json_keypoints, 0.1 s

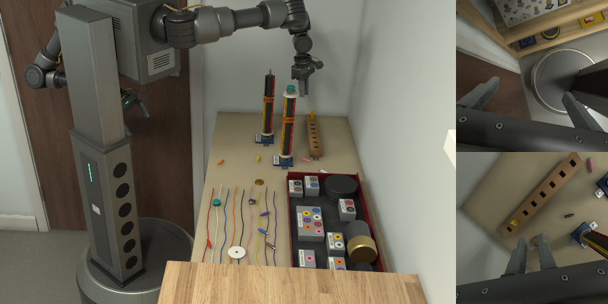R 614 -378 941, 1 -14 -99, -99 -11 0, 20. L 134 106 808, 30 -34 -89, -95 -18 -25, 110. Base. Camera -969 -1387 1814, 63 57 -53, 67 -74 1
{"right": {"points": [612.5, -361.3, 1059.7, 633.5, -375.5, 940.7, 594.1, -379.9, 940.9]}, "left": {"points": [97.7, 146.8, 914.4, 72.1, 93.9, 791.2, 195.7, 117.4, 824.0]}, "base": [0.0, 0.0, 0.000]}

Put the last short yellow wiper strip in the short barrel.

{"right": {"points": [629.1, -369.6, 1031.5, 653.6, -376.1, 912.6, 617.8, -393.1, 912.7]}, "left": {"points": [97.7, 146.8, 914.2, 72.1, 93.8, 791.1, 195.7, 117.3, 823.9]}}
